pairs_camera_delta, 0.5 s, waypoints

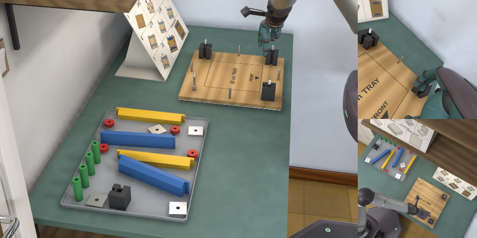R 296 -248 1819, -2 82 57, 3 -57 82, 57, tips 15 11 124, 24 83 126, 7 83 125, -10 40 66, -21 39 59. Base. Camera 1755, 0 -82 -57

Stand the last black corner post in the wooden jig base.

position x=-124 y=+103 z=-149 rotation rx=+0.1 ry=-17.2 rz=-12.4 grip=+1 thumb thumb_x=+0 thumb_y=+0 thumb_z=+0 index index_x=+0 index_y=+0 index_z=+0 middle middle_x=+0 middle_y=+0 middle_z=+0 little little_x=+0 little_y=+0 little_z=+0 | base forward=+0 left=+0 turn_left=+0.0
